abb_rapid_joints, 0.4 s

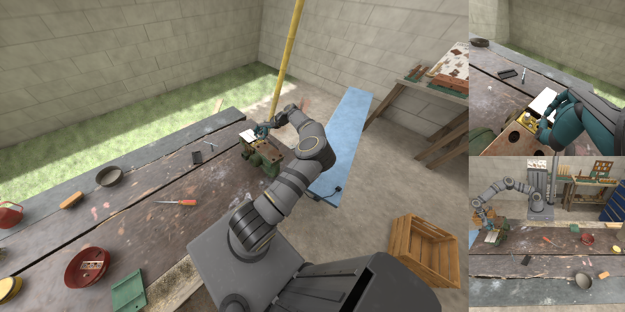R joints 92 64 55 69 -8 65 -44, 387 -355 963, -9 45 -89, 99 -1 -10, 2, tips 15 27 90, 15 48 92, 5 37 56. Torso joints 593. Base. Head -38 52. Camera -2 110 1559, 49 -39 -78, -62 -78 0
MoveAbsJ [92.3,63.5,55.1,69.1,-8.4,64.6,-44.1], vmax, fine, tool0;
g_MoveTo 2.4;
Set_thumb [14.5,27.4,90.4];
Set_index [15.3,47.6,91.8];
Set_middle [5.5,37.3,56.5];
Set_torso [592.8];
Set_base [0.0,0.0,0.0];
Set_head [-38.3,51.5];

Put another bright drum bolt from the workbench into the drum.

MoveAbsJ [94.1,62.4,56.3,73.9,-12.0,59.2,-44.9], vmax, fine, tool0;
g_MoveTo 0.0;
Set_thumb [14.7,30.1,89.4];
Set_index [15.5,45.1,90.6];
Set_middle [5.5,37.3,56.4];
Set_base [0.0,-0.2,0.0];
Set_head [-38.2,51.5];
